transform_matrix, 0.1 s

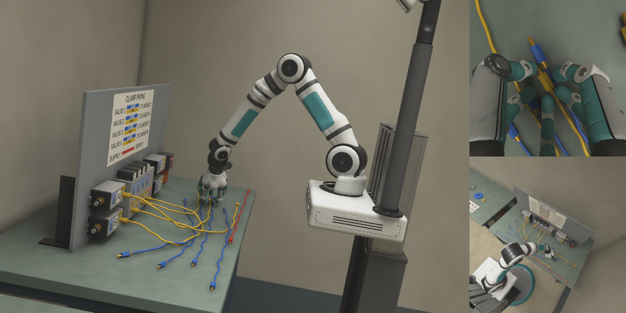R 525 -265 22, 8 -43 -90, -17 88 -44, 33, tips 0 -35 147, 23 -8 147, 11 13 144, -13 17 147, -23 -8 146. Base. Camera 285 1620 565, 9 -98 -19, -98 -12 15
matrix: -0.982 -0.172 0.082 0.525 -0.191 0.882 -0.432 -0.265 0.002 -0.440 -0.898 0.022; gripper: 0.033; thumb: 0.000 -0.035 0.147; index: 0.023 -0.008 0.147; middle: 0.011 0.013 0.144; ring: -0.013 0.017 0.147; little: -0.023 -0.008 0.146
base: 0.000 0.000 0.000

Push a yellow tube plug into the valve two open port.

matrix: -0.982 -0.171 0.085 0.526 -0.191 0.881 -0.434 -0.266 -0.001 -0.442 -0.897 0.020; gripper: 0.028; thumb: 0.000 -0.034 0.146; index: 0.024 -0.008 0.147; middle: 0.007 0.010 0.144; ring: -0.010 0.014 0.147; little: -0.024 -0.008 0.146
